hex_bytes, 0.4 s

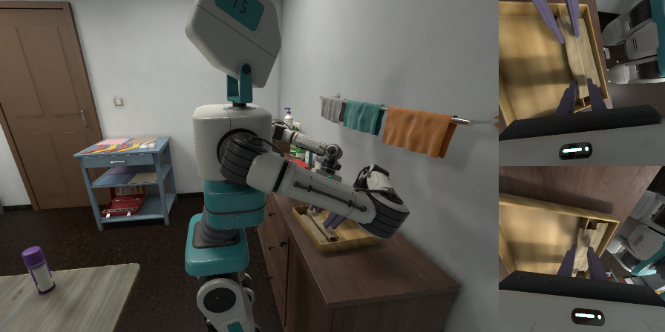R 300 530 769, -40 88 25, -90 -33 -30, 28. L 274 531 889, -33 88 -33, -92 -37 -8, 27. Base. Camera 588, -1 35 94, 100 2 0

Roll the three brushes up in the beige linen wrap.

7EB8567EC841804804C8B80D8597E88498067F6C91800800800
